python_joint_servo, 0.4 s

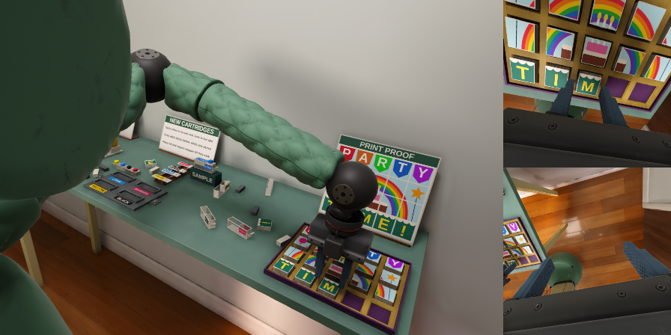R joints 119 68 -95 100 -76 109 -147, 697 -508 293, 0 0 -100, 0 -100 0, 110. L joints 107 18 -104 115 102 -75 93, 590 -112 42, -1 0 -100, 0 -100 0, 39. Torso joints 453. Base. Camera 56 -213 511, 79 45 -42, 52 -85 7
right.servo_j([2.076, 1.192, -1.658, 1.740, -1.319, 1.908, -2.558])
right.gripper.move(0.110)
left.servo_j([1.876, 0.321, -1.815, 2.010, 1.773, -1.316, 1.628])
left.gripper.move(0.039)
torso.move(0.453)
base.move(0.000, 0.000, 0.000)

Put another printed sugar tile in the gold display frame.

right.servo_j([2.076, 1.191, -1.657, 1.740, -1.319, 1.909, -2.558])
left.servo_j([1.901, 0.457, -1.834, 2.056, 1.783, -1.333, 1.637])
left.gripper.move(0.047)
